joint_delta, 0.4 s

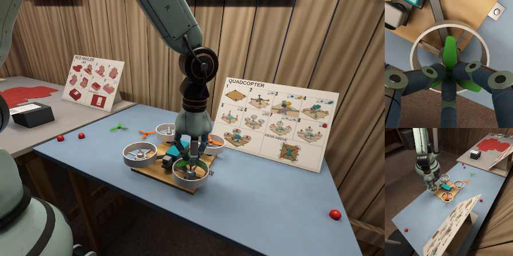R joints 43 14 122 11 37 39, 272 -271 107, 0 -1 -100, -1 -100 1, 10, tips 0 -13 146, 12 7 146, -11 7 146. Torso joints 218. Base. Camera -109 -419 406, 83 33 -45, 40 -92 7

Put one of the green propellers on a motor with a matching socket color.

R496505501493492496490t500508496i490493494m512495494 B500500500
